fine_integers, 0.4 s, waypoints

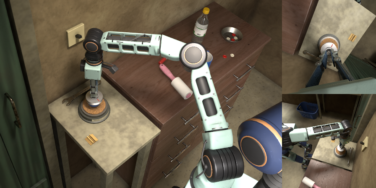R 608 -101 1018, 0 1 -100, -47 88 1, 16. Camera 82 629 2141, 25 -58 -78, -86 -51 10
60803,-10129,101848,7552,-30473,-150,1600

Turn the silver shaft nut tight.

60703,-10151,101843,-5891,-30765,-124,721
